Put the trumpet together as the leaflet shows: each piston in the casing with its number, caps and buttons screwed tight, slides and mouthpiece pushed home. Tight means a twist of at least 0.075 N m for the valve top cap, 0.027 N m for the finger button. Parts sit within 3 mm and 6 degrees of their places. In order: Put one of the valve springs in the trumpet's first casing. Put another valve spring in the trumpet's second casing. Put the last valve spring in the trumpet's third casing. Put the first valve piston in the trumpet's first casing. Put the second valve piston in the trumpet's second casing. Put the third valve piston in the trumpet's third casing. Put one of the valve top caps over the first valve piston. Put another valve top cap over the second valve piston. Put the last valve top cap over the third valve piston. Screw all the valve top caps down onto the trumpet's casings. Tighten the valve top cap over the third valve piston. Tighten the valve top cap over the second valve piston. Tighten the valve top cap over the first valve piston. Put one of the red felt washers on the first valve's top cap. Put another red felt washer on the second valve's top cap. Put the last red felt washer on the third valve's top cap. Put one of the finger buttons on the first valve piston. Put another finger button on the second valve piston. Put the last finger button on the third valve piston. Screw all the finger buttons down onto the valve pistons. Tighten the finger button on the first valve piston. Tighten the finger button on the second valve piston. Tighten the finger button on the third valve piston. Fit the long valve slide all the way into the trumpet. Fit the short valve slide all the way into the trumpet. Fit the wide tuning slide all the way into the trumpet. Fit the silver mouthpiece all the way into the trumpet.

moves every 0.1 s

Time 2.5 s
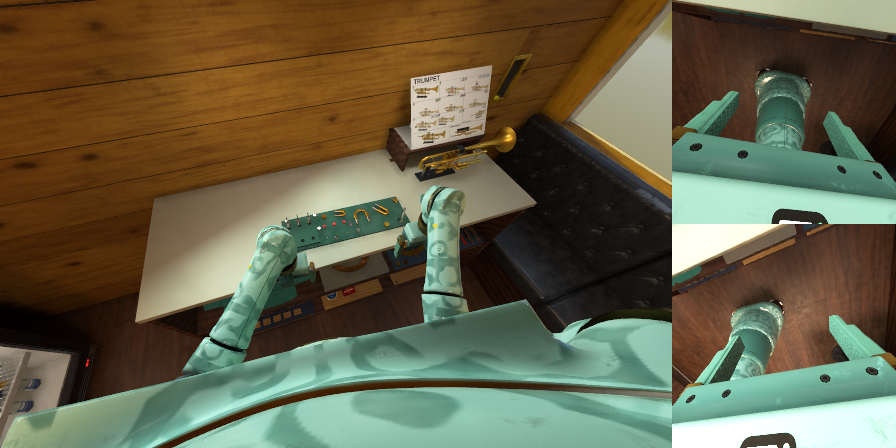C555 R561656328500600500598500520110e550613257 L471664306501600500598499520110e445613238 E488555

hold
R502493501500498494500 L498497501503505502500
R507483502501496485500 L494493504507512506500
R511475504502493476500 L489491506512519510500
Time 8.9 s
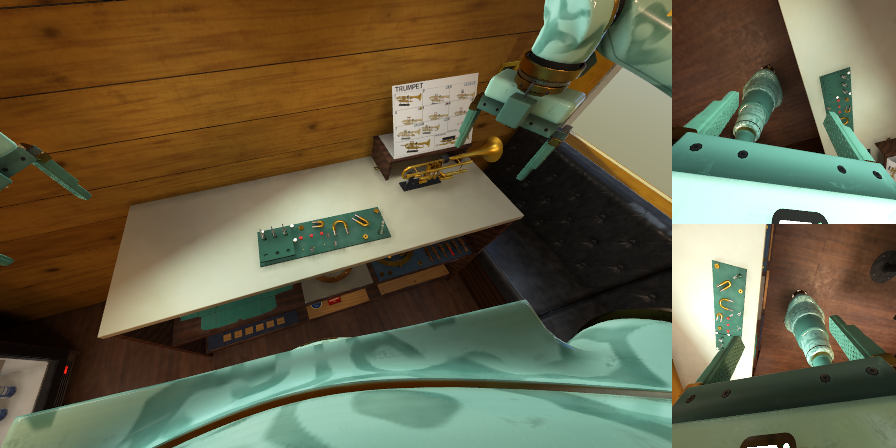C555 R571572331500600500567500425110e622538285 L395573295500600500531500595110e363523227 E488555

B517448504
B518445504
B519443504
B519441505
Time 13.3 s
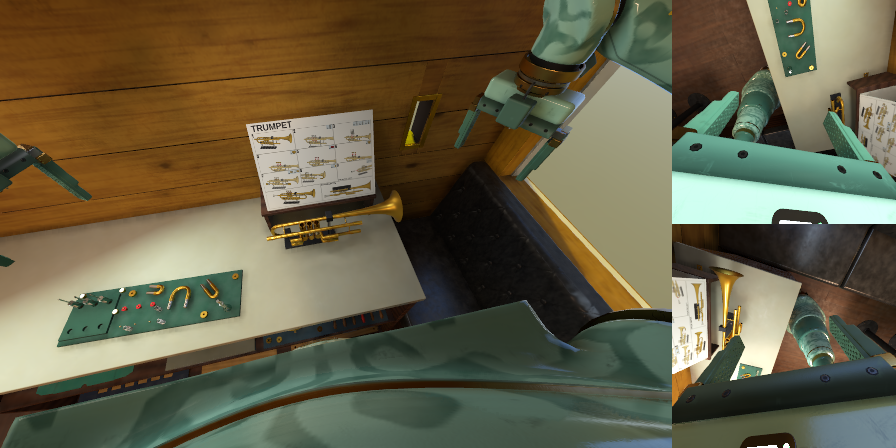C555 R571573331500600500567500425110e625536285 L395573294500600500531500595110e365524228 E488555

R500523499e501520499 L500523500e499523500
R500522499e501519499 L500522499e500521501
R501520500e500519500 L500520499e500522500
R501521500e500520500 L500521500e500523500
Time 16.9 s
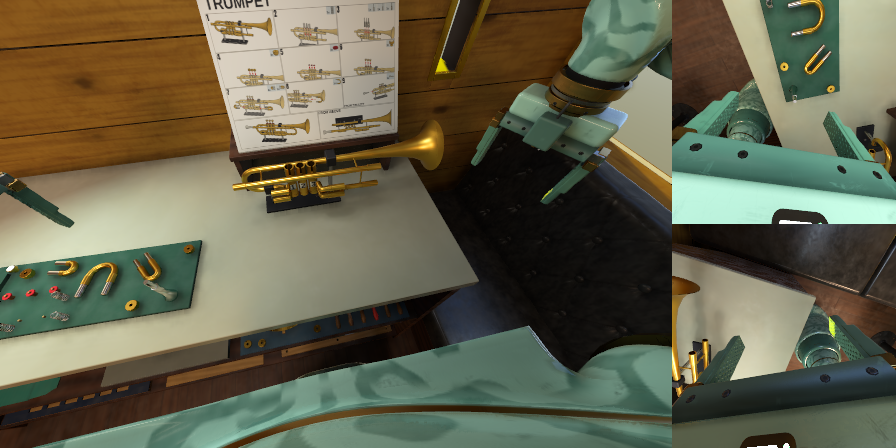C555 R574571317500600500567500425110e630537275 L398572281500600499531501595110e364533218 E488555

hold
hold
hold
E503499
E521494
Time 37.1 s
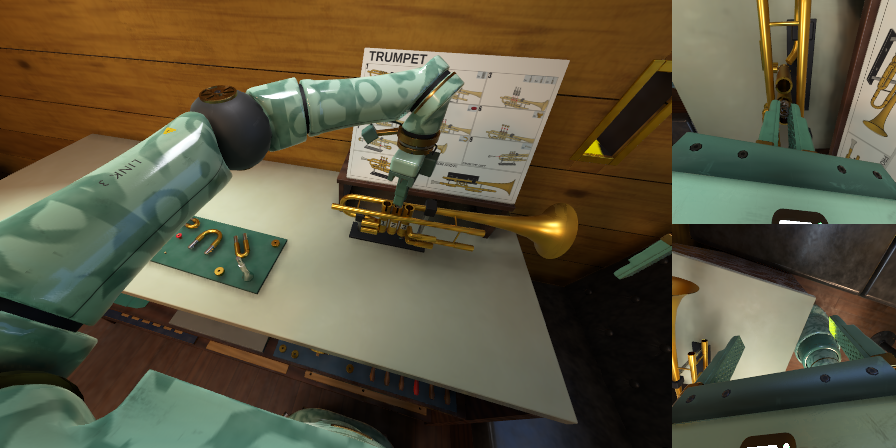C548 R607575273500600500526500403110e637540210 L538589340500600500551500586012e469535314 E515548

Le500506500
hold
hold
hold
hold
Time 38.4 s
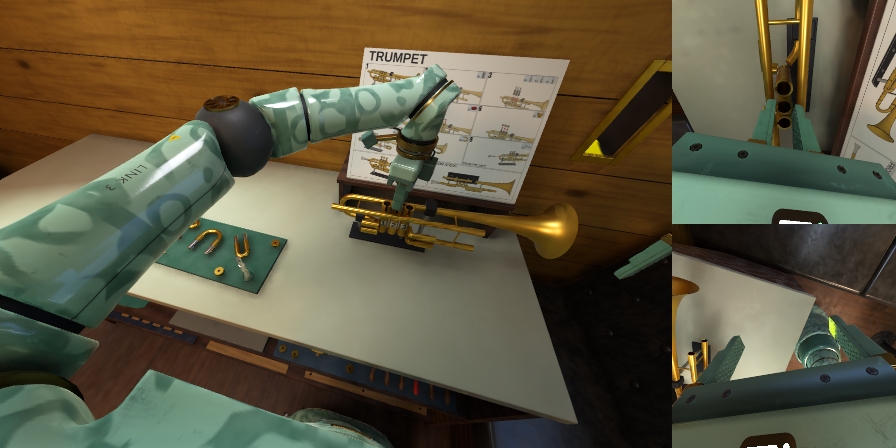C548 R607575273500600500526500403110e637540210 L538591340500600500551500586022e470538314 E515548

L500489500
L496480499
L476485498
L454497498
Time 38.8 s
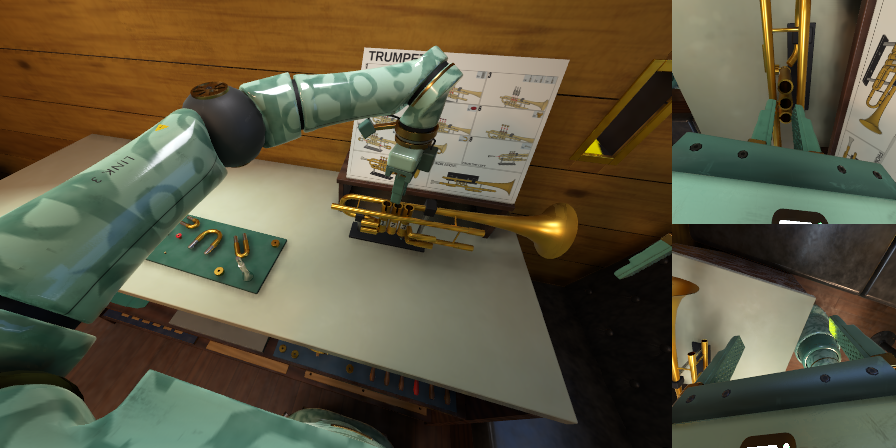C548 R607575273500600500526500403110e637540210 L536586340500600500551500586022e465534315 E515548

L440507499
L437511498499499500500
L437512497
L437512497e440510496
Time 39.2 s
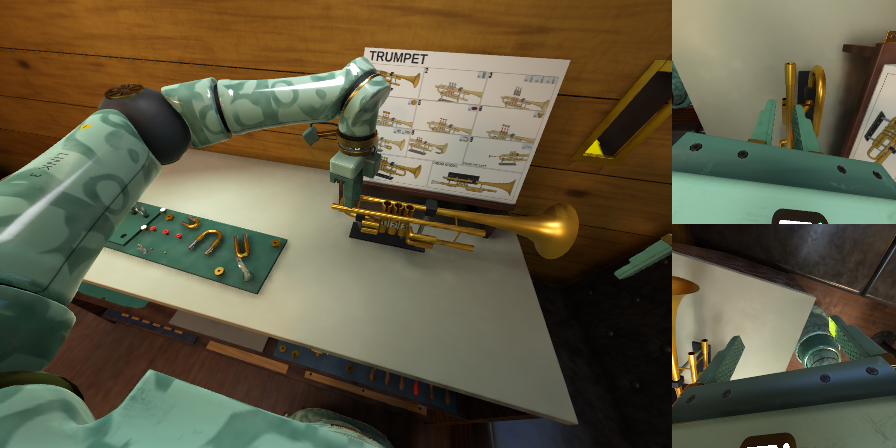C548 R607575273500600500526500403110e638540210 L512589340501600501550499587022e437537318 E515548

L437512497e440510490
L436513497e443508486
L437513497500499501500
L437513497
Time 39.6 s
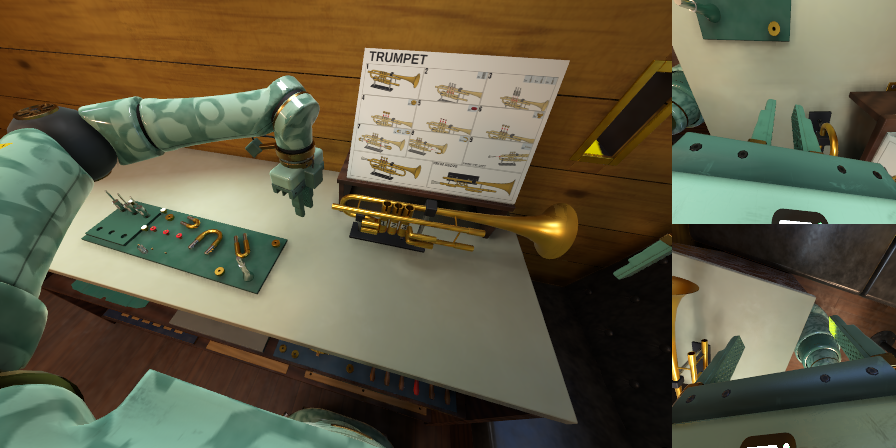C548 R607575273500600500526500403110e637540210 L482595339501600501550499587022e413541313 E515548

L436512497
L436512497499499500500
L436512497
L438512497
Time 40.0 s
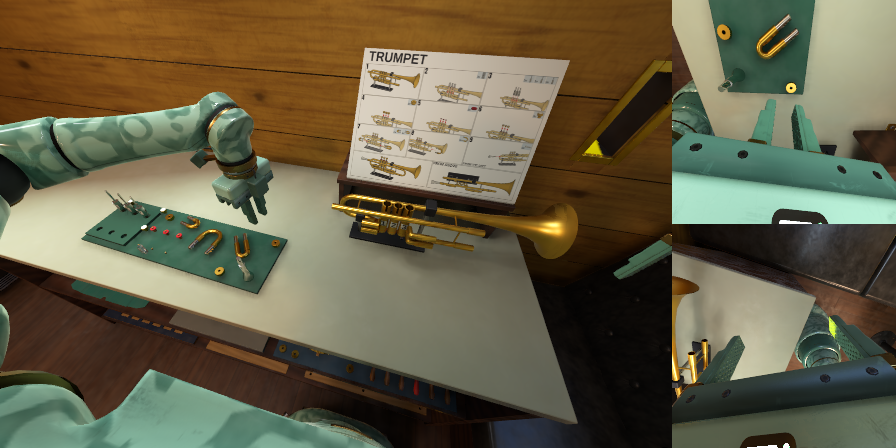C548 R607575273500600500526500403110e638540210 L454600339501600501549499587022e391542300 E515548

L438512498
L437512497
L438512497
L439511498500499501500
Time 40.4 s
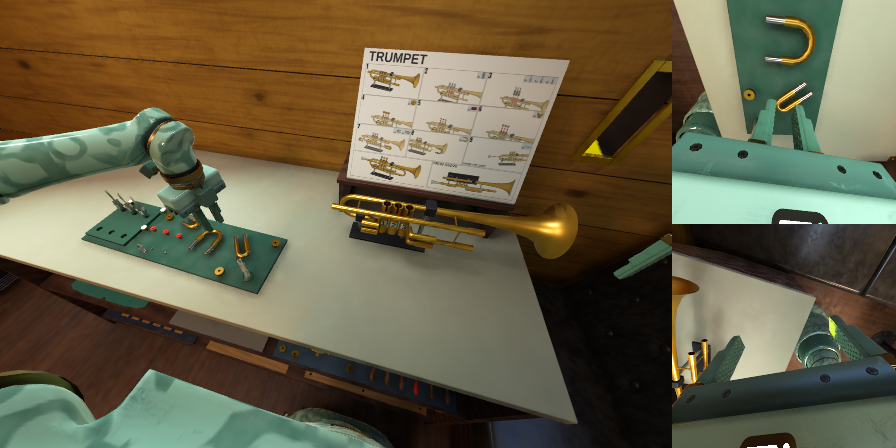C548 R607575273500600500526500403110e638540210 L427606338501600501549499587022e377542284 E515548

L439511498
L438512498500499500500
L437512498
L437511497
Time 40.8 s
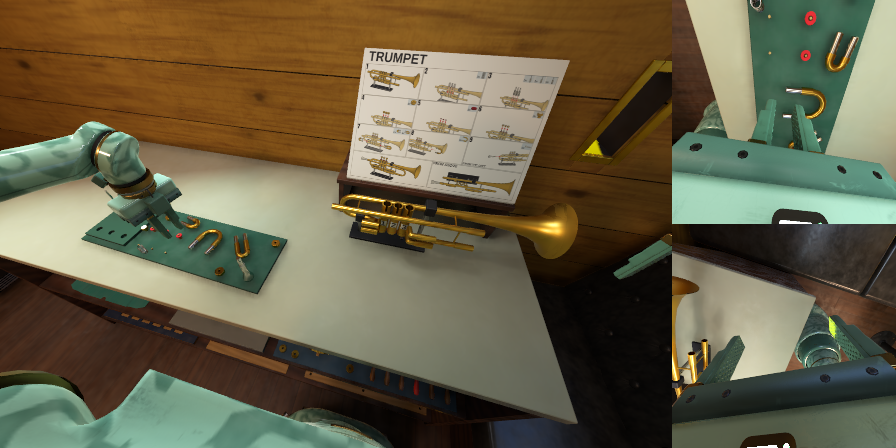C548 R607575273500600500526500403110e637540210 L400611338501600500548499588022e371542272 E515548

L439511498
L444512498500499501500
L459515498
L477516499
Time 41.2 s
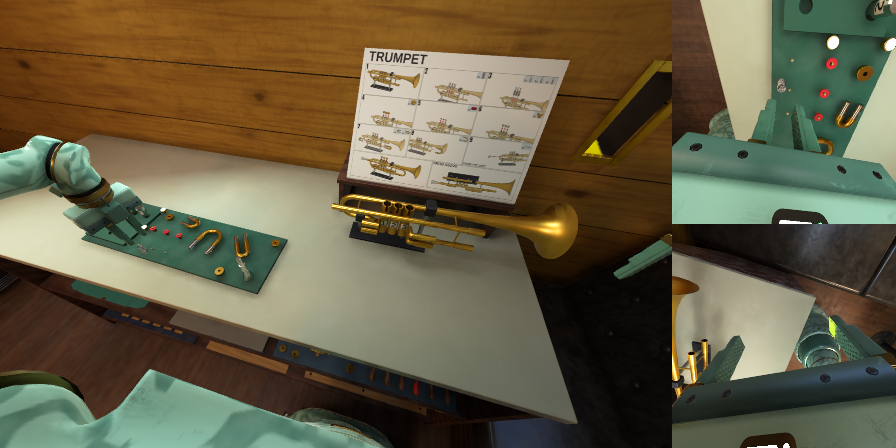C548 R607575273500600500526500403110e638540210 L377617337501600500547499588022e369542267 E515548

L491510500
hold
L501500500
hold
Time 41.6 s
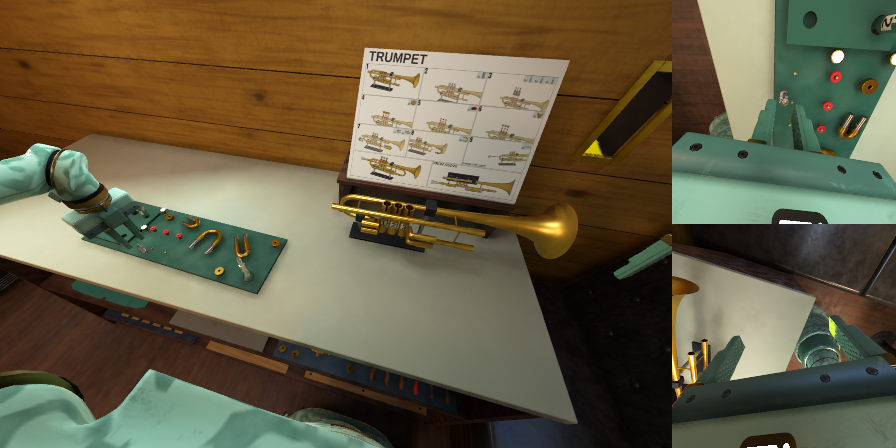C548 R607575273500600500526500403110e637540210 L375620337501600500547499588022e369542267 E515548

L500501500
L500506500
L500511500
L500512500
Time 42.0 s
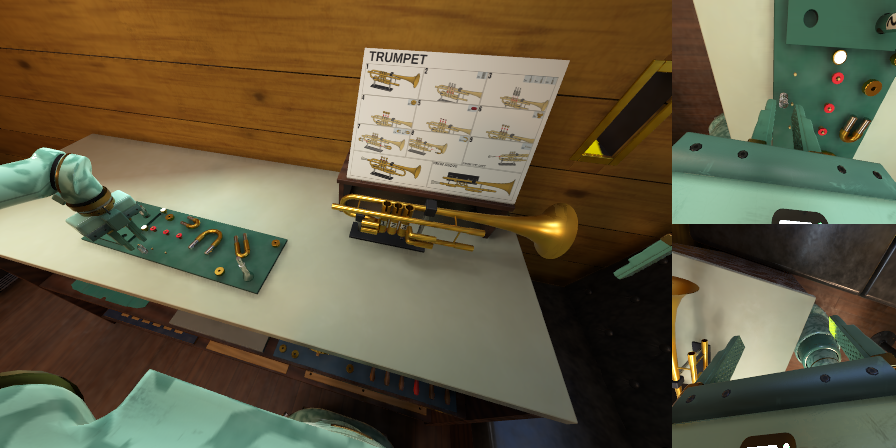C548 R607575273500600500526500403110e637540210 L375622337501600500547499588022e369543268 E515548

L499510500
L500508499
L500507499
L500504500
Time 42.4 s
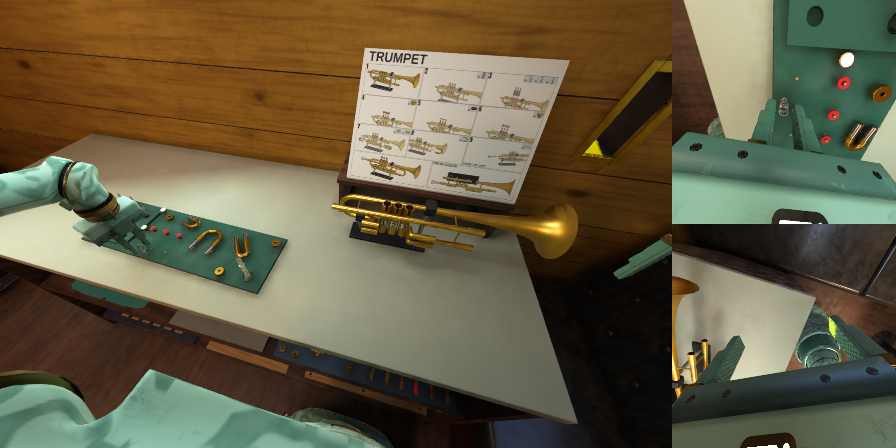C548 R607575273500600500526500403110e637540210 L375626337501600500547499588022e370544269 E515548

L500501500501500500487
hold
L500499500500500500500
hold
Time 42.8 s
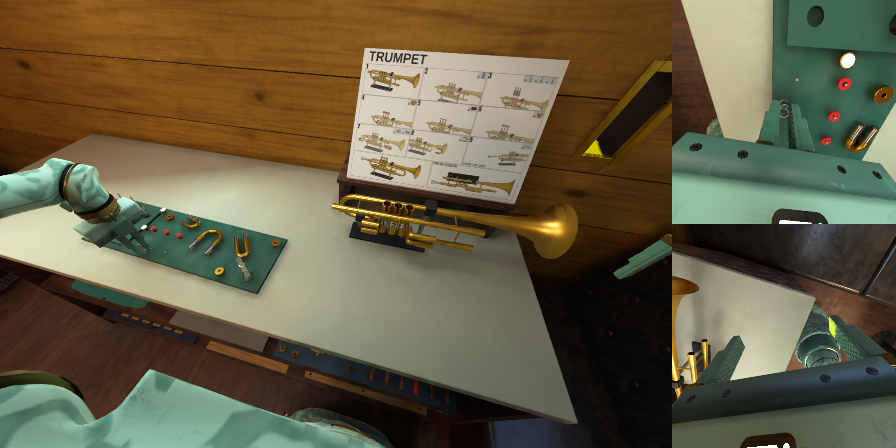C548 R607575273500600500526500403110e637540210 L375627337501600501547499588012e370544269 E515548

L500498500500500500496
L500488499
L503478499
L518473500
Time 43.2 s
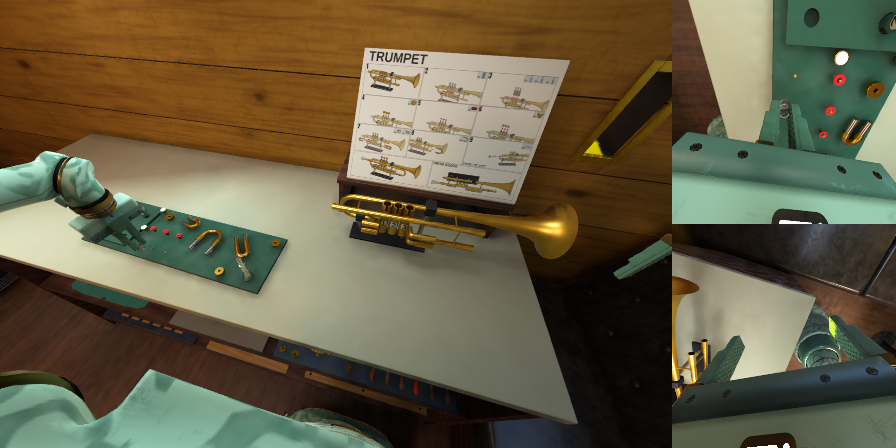C548 R607575273500600500526500403110e638540210 L375622337501600501547499588012e369543268 E515548

L536474501
L553479501
L561485501
L564487501499499499500
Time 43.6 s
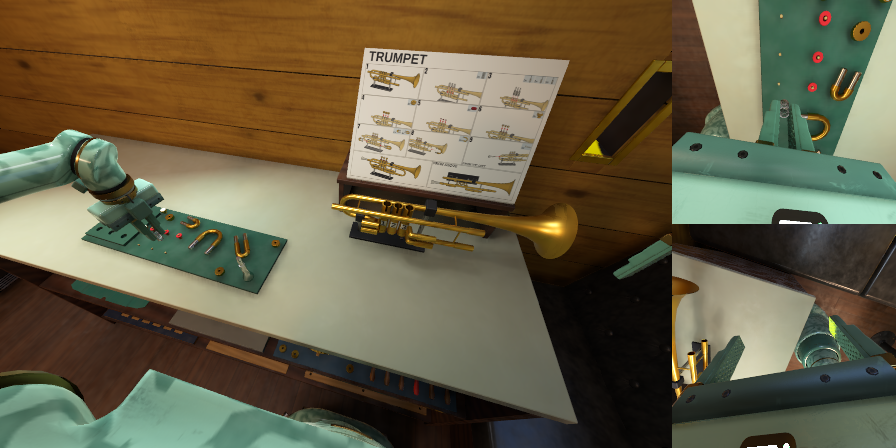C548 R607575273500600500526500403110e637540210 L396613337500600501547499588012e370542270 E515548

L565488501e511500526
L565488501
L565487502500500500500
L565488501
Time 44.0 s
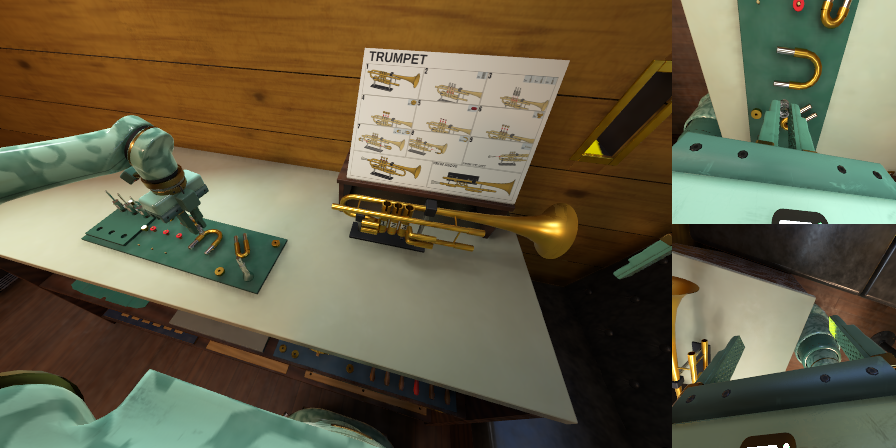C548 R607575273500600500526500403110e637540210 L424607338500600501546499589012e376543282 E515548

L565488501
L564487501500499500500
L564487501
L565487501
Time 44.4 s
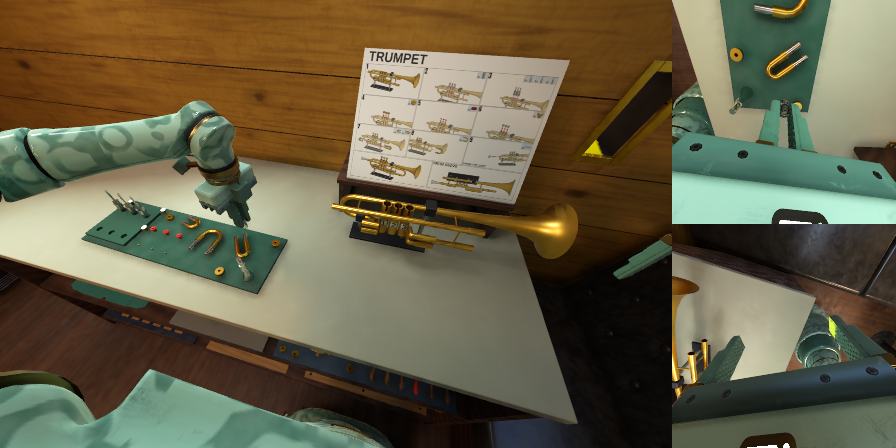C548 R607575273500600500526500403110e637540210 L452602338500600500545500589012e390543298 E515548

L565487501
L564488501
L565487501500499499500
L565487501
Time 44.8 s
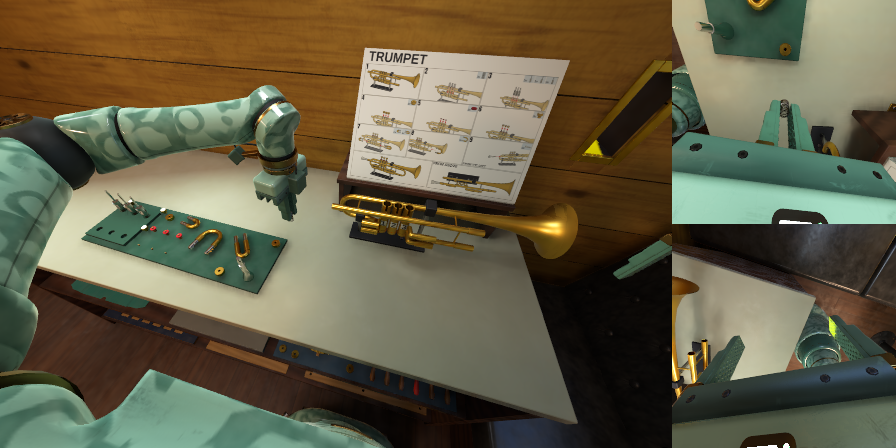C548 R607575273500600500526500403110e637540210 L476597338500600500545500589012e411542312 E515548

L565487501
L564487501
L565487502
L565487502501499499500
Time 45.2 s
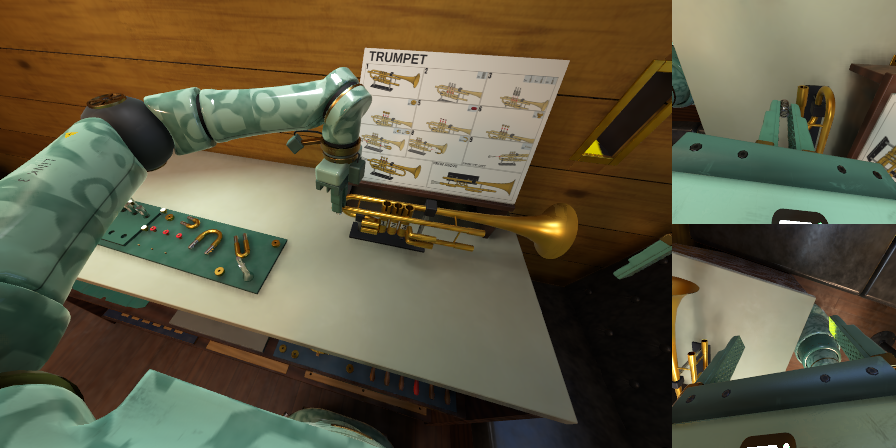C548 R607575273500600500526500403110e637540210 L508591338500600499544501590012e438538318 E515548

L565487502
L564487502
L562488501
L547495501
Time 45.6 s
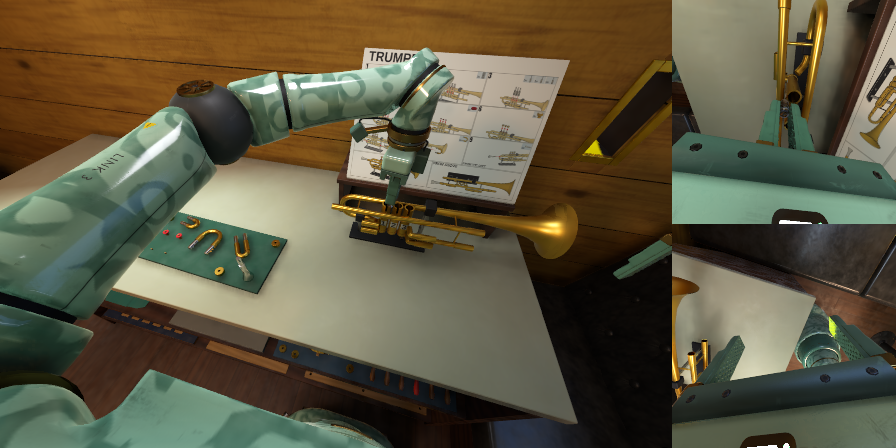C548 R607575273500600500526500403110e637540210 L536586338500600499543501590012e467534314 E515548

L529502501
L513504502
L503502502
hold
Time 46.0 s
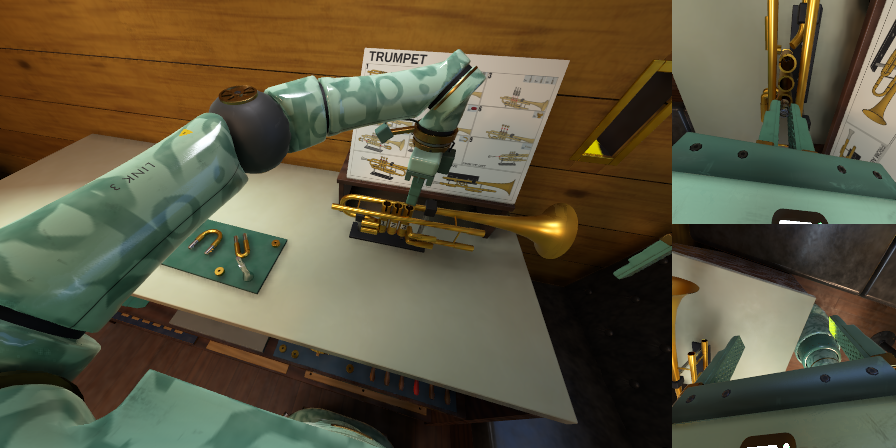C548 R607575273500600500526500403110e637540210 L544587338500600500543500590012e476535311 E515548

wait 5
L499499500
hold
hold
hold
L500500500
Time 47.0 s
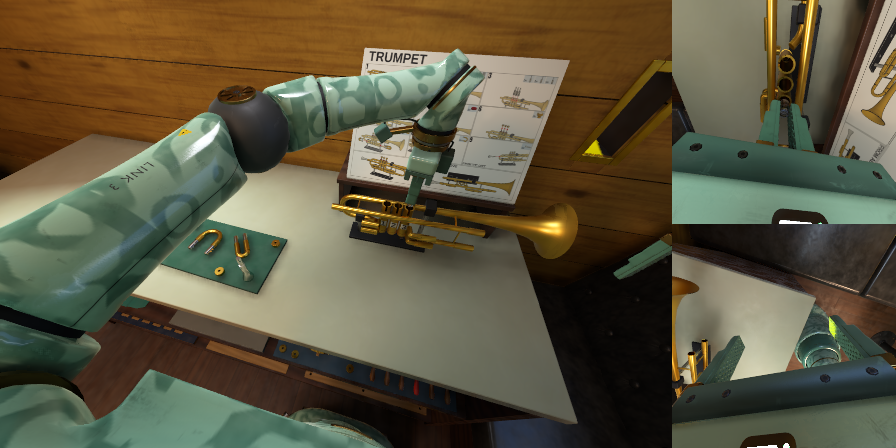C548 R607575273500600500526500403110e637540210 L544587338501600500543500590012e476534311 E515548

L501501500
L501502499
L500503499
L499504499
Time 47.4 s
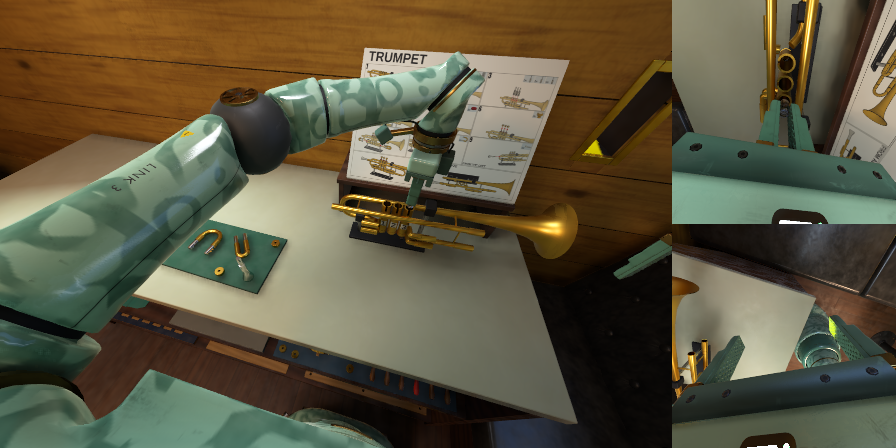C548 R607575273500600500526500403110e637540210 L544588338501600500543500590012e476535311 E515548

L499504500
L500504500
L500504499
hold
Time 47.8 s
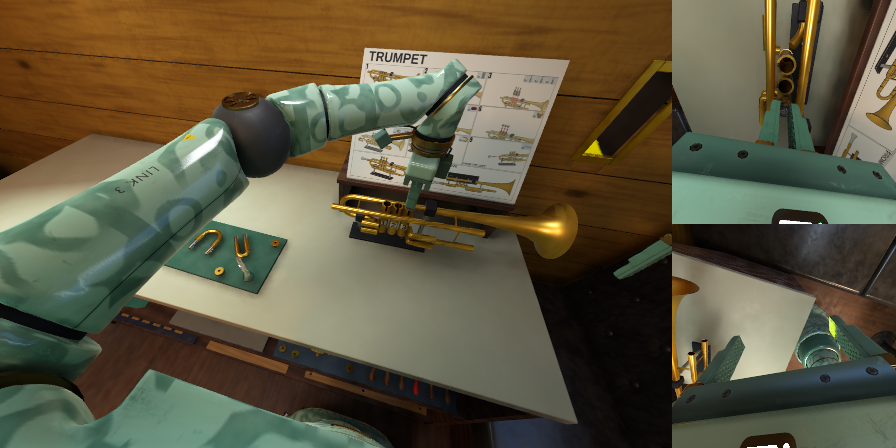C548 R607575273500600500526500403110e637540210 L544590338501600500543500590012e476536311 E515548

hold
hold
L500503500
L500506500
hold
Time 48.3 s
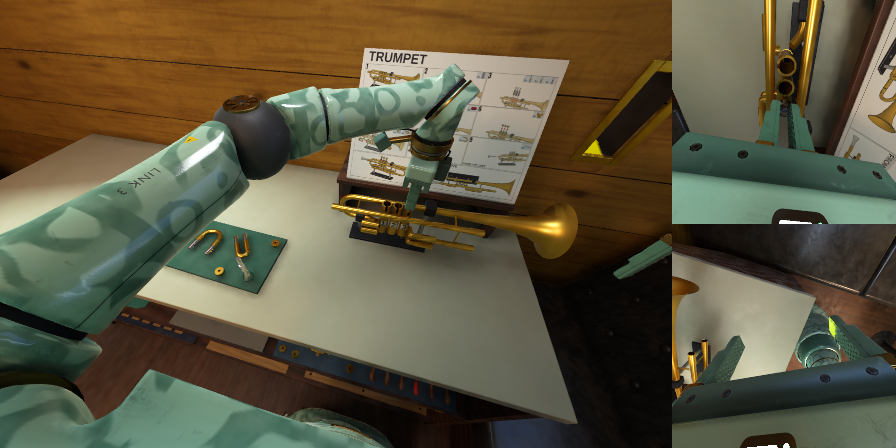C548 R607575273500600500526500403110e637540210 L544591338501600500543500590012e476537311 E515548

L499501500500500500510
hold
hold
L500499499
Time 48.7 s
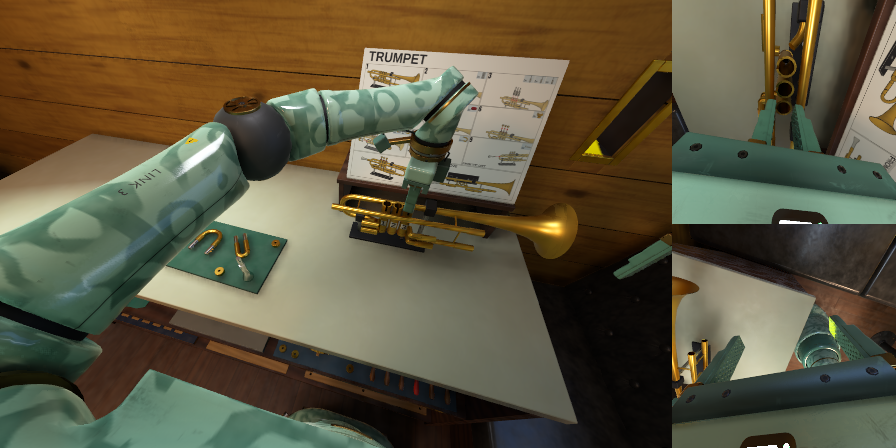C548 R607575273500600500526500403110e637540210 L544592338501600500543500590022e476537311 E515548

L500498499
L500488499501501500500
L496480500501503500540
L476485500501506501540e472493510
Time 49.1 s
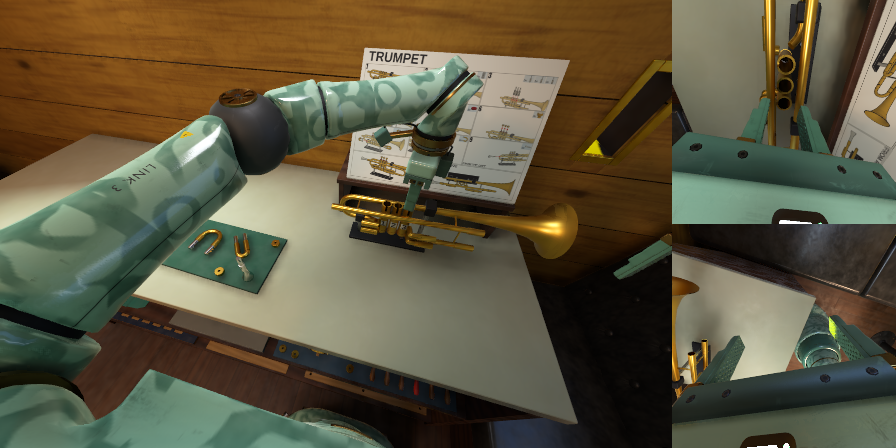C548 R607575273500600500526500403110e637540210 L543587338501600501545499589052e475535311 E515548

L454496500502510502540
L440505501503512502540
L436509500502511502519
L436511499502511503500
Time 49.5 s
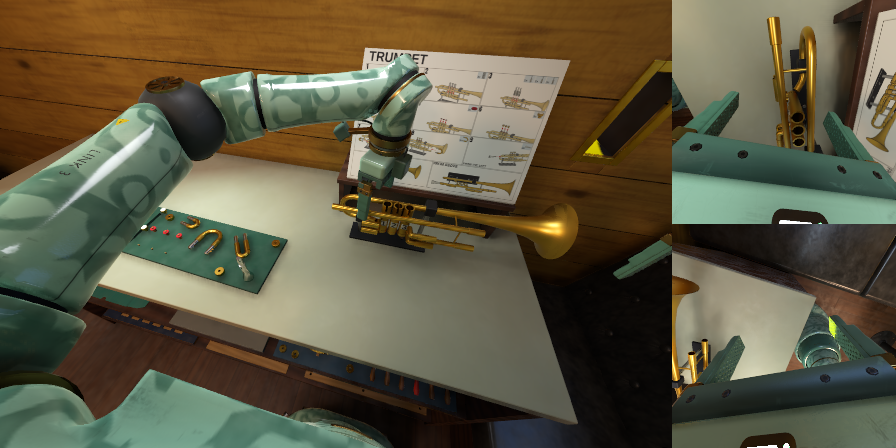C548 R607575273500600500526500403110e638540210 L521588339499600505558496581110e451534318 E515548

L437511499502512503500
L436511499501512503500e441505496
L436510500501511503500
L436511500502511503500
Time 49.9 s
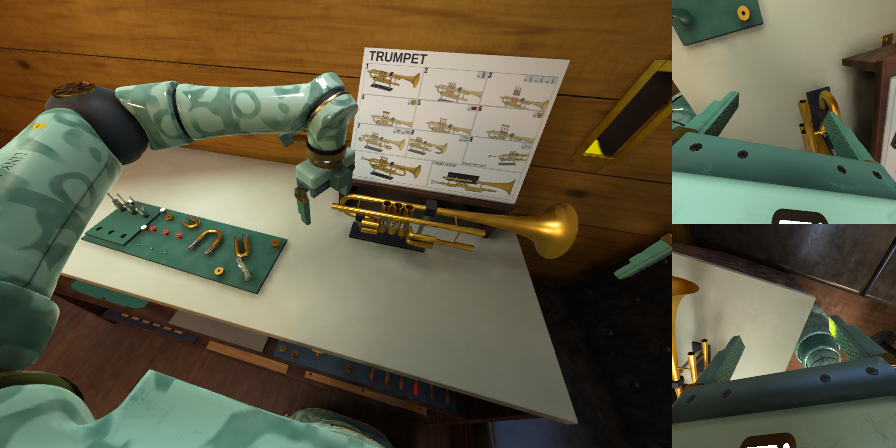C548 R607575273500600500526500403110e637540210 L494592339497600509572496570110e425536316 E515548

L436511499502512502500
L436510499502512502500
L436510500502511503500
L437511500502511503500
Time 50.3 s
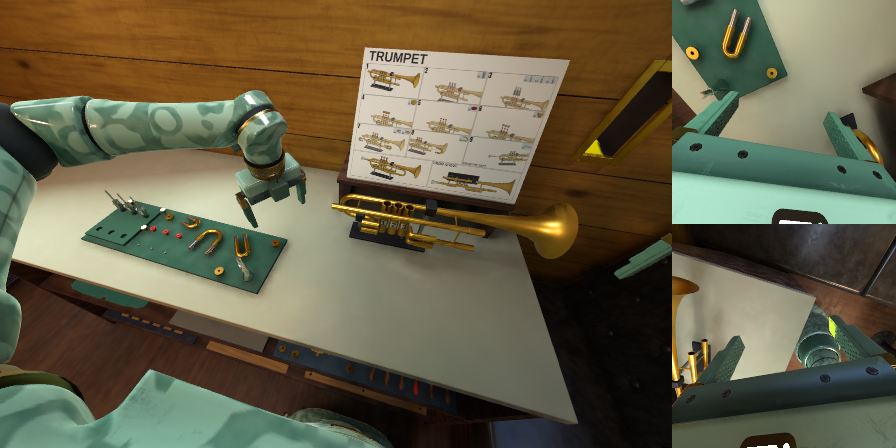C548 R607575273500600500526500403110e638540210 L467597340496599514583495556110e401536306 E515548

L438511499502511502500
L438511499502511502500
L437510499502512503500
L437510500502512503500
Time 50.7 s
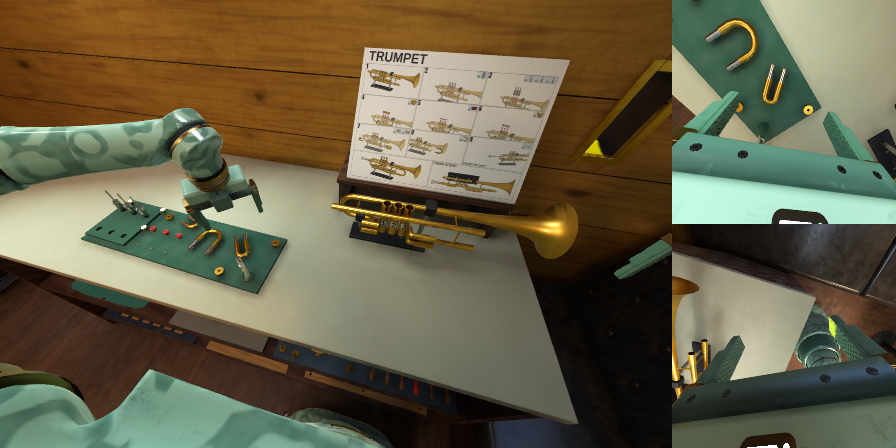C548 R607575273500600500526500403110e637540210 L440602340496598518592496540110e382538290 E515548

L438511500503511502500
L438511500503511502500
L439511499503511502500
L447518499502510502500
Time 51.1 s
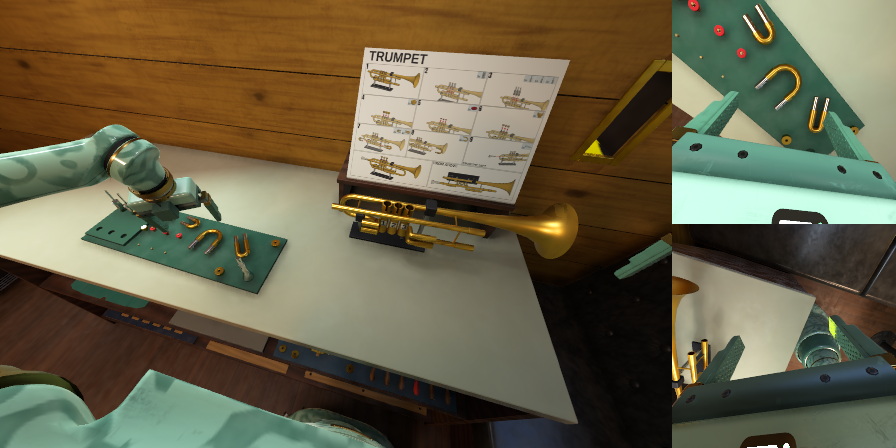C548 R607575273500600500526500403110e638540210 L416606341497597523597497526110e370541271 E515548

L457526500502510503500
L475529500502507502500
L492526500502504501500
L500516500501502501500
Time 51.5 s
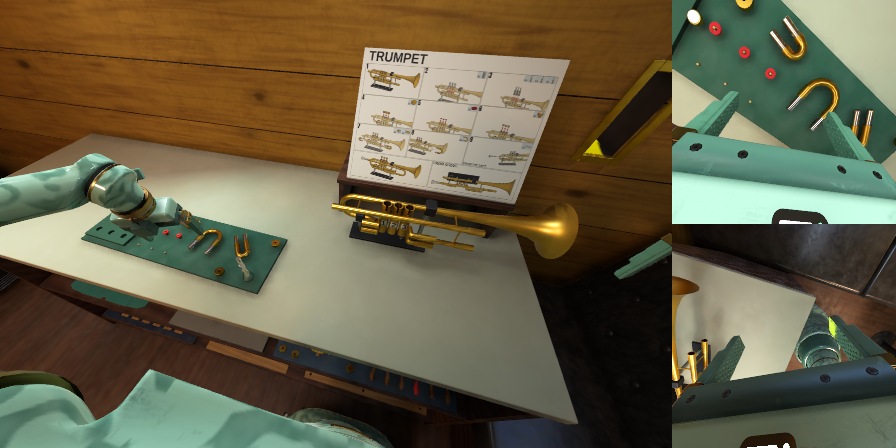C548 R607575273500600500526500403110e638540210 L401618341498597526599499513110e368542266 E515548

hold
hold
hold
hold
hold
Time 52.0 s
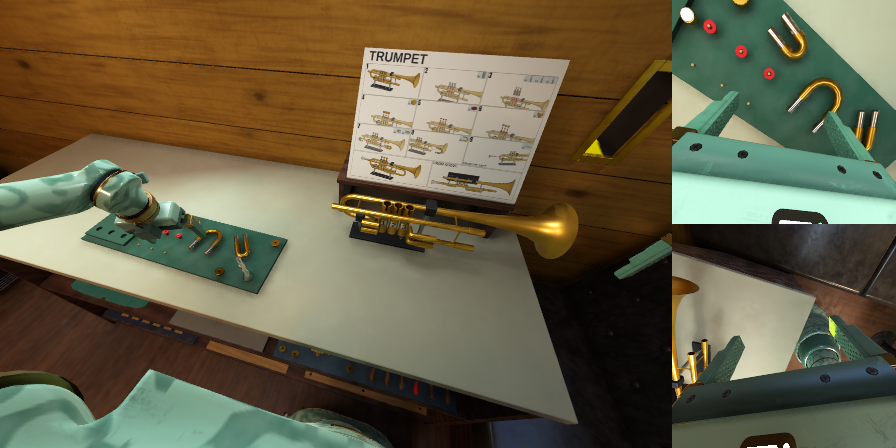C548 R607575273500600500526500403110e637540210 L401620341497596526599500512110e369543266 E515548

B500505500
B501514500
B501524500
B501532501
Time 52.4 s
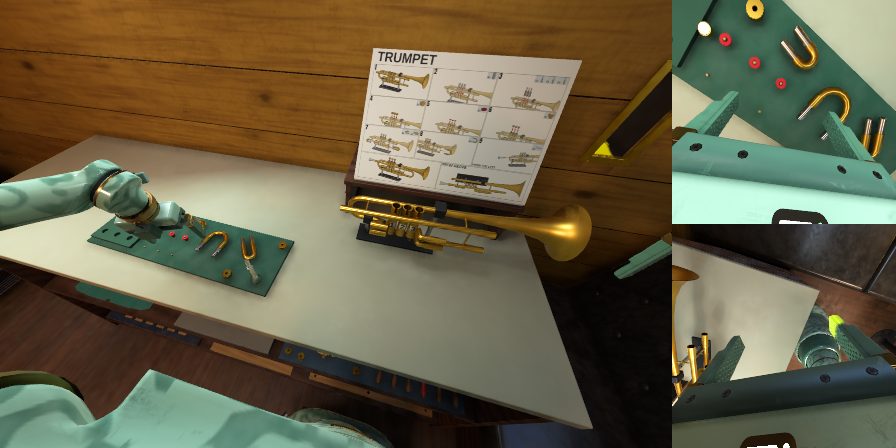C548 R607575273500600500526500403110e639540210 L401619341497596526599500512110e370543266 E515548

B501540501
B501546500
B502550500
B502553501
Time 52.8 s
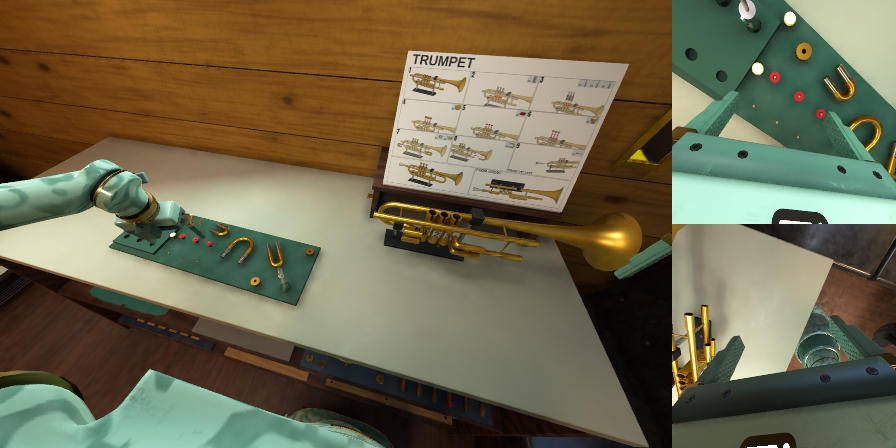C548 R607575273500600500526500403110e640540210 L401619341497596526599500512110e371543265 E515548

B502553501
B501551500
B501547500
B501541501
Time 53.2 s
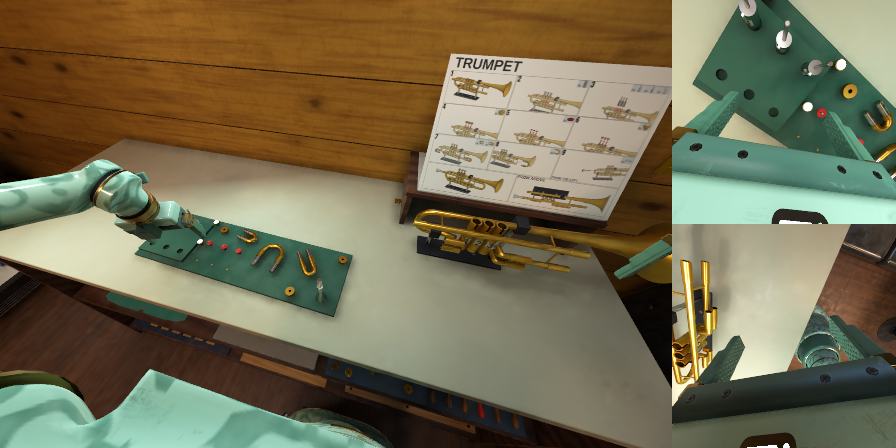C548 R607575273500600500526500403110e640540210 L401620341497596526599499512110e371543266 E515548

B501534501
B501525500
B501516500
hold
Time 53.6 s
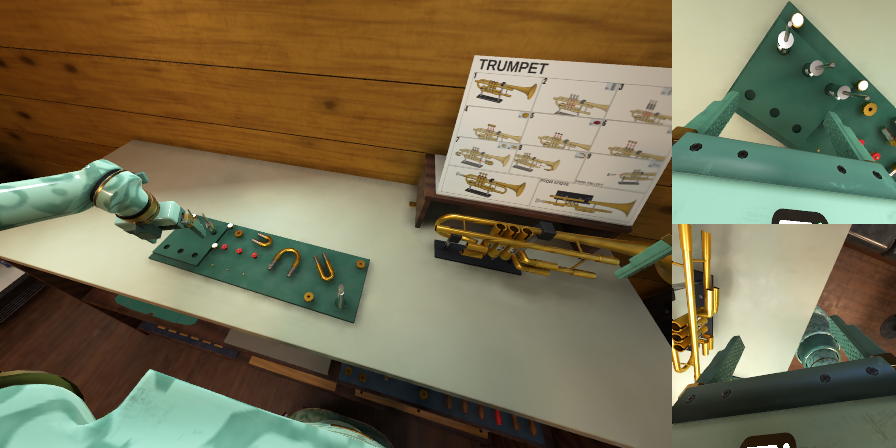C548 R607575273500600500526500403110e638540210 L402620341497596526599499512110e369543266 E515548

hold
hold
hold
hold
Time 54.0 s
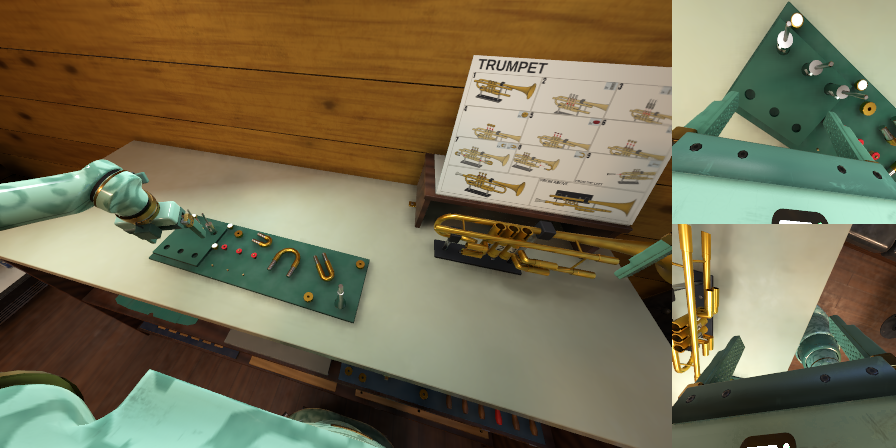C548 R607575273500600500526500403110e637540210 L401619341497596526599500512110e368543266 E515548

hold
hold
L505497500497496499460
L508496502494492498460
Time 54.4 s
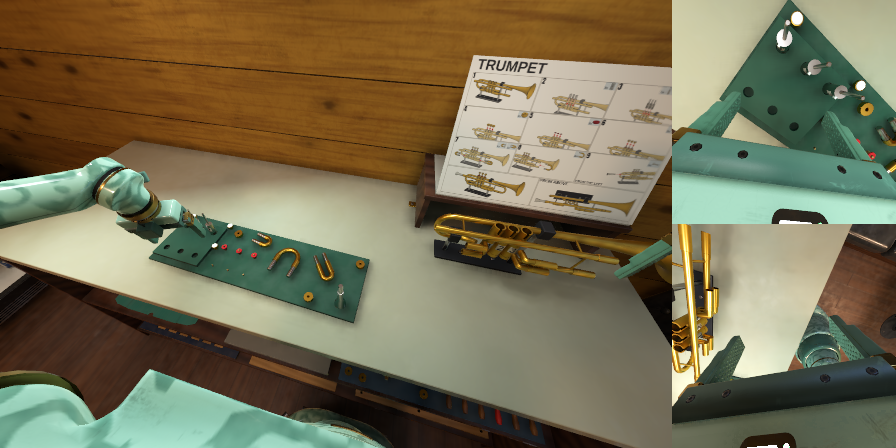C548 R607575273500600500526500403110e638540210 L403619341497597523599499516089e369543267 E515548

L510495503493491498460
L511495502493491498460
L511495501493490498460
L511494502493490498482
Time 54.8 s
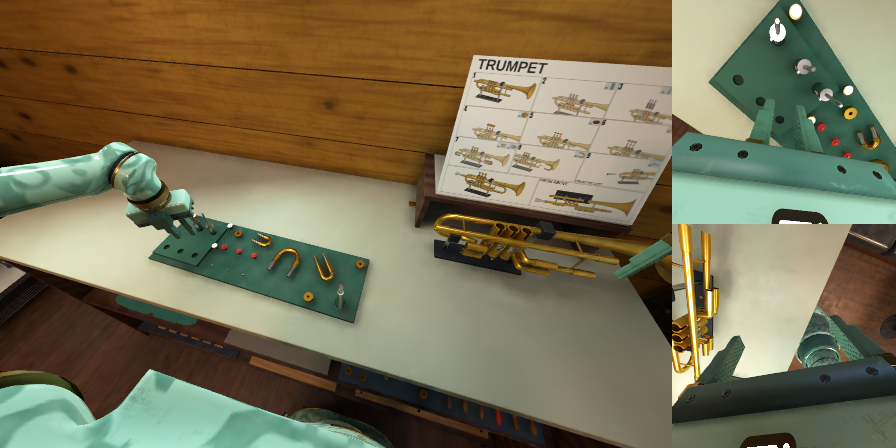C548 R607575273500600500526500403110e637540210 L407617342497599513595499530017e372542274 E515548

L510494503493491498500
L510495503493491498500
L508496505494491498500
L504496509495493498500
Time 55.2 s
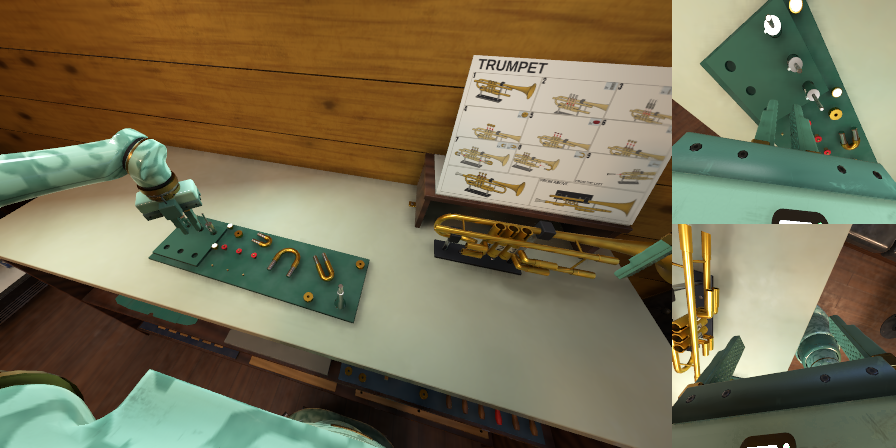C548 R607575273500600500526500403110e637540210 L411615344499600503590499543018e375542280 E515548

L498498515497496499500
L492500518
L490501519
L490501518
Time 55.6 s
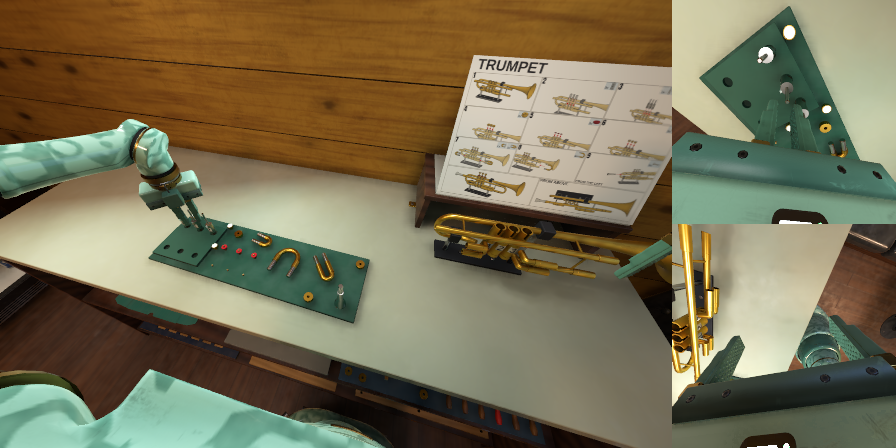C548 R607575273500600500526500403110e637540210 L408615352500600501589500545018e379542286 E515548

L492501514
L495501510
L497500505
L499500501500500500482
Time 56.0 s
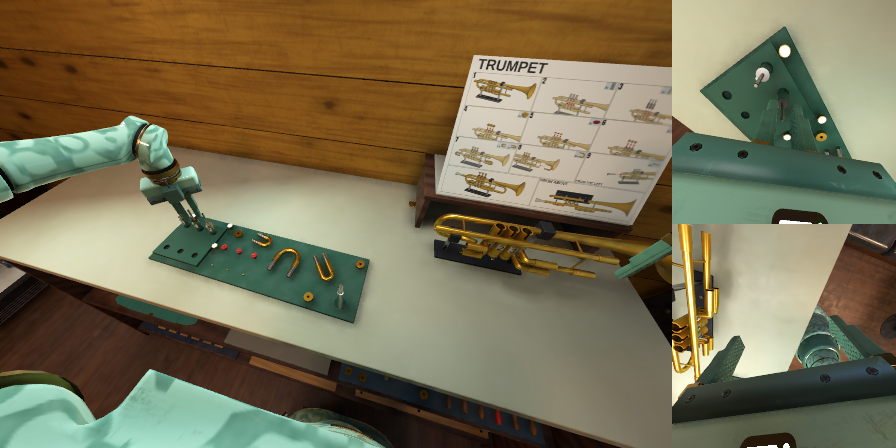C548 R607575273500600500526500403110e637540210 L406616355500600501589500545018e381543289 E515548

hold
hold
hold
L500498500
L500492500
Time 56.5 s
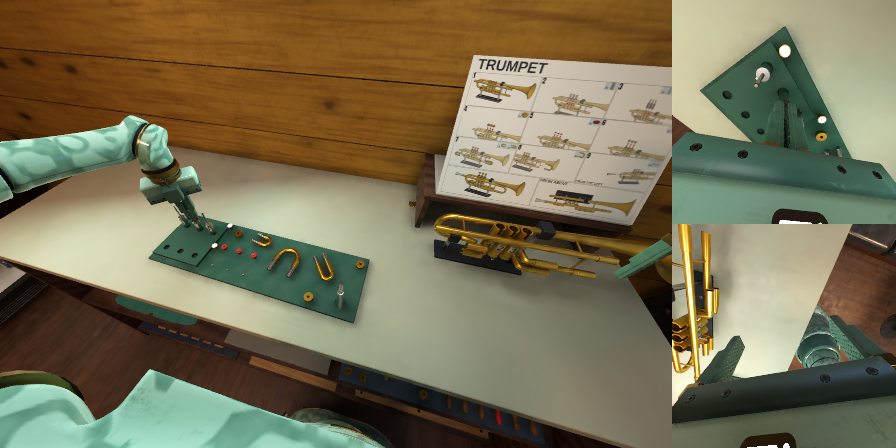C548 R607575273500600500526500403110e637540210 L406615355500600500589500545003e381543289 E515548

L500483500
L500473499
L501465499
L504456499
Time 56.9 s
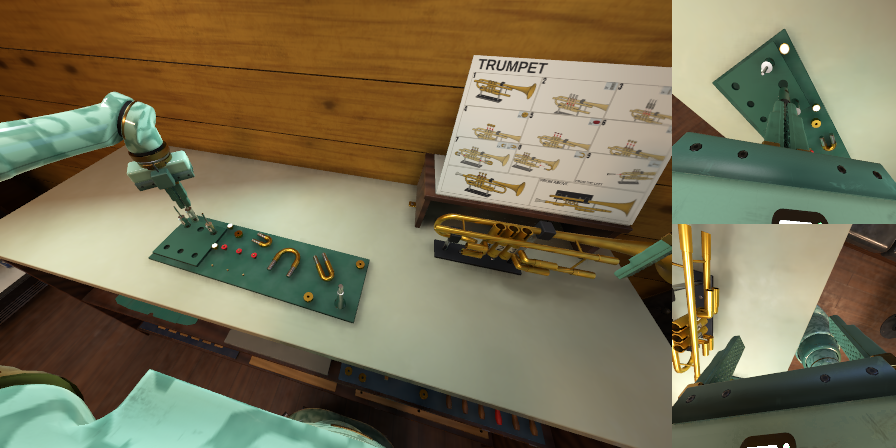C548 R607575273500600500526500403110e637540210 L406605355500600501589500545003e380540287 E515548

L509452499500499500500
L526458496
L543467493
L555477491499499500500e513487515
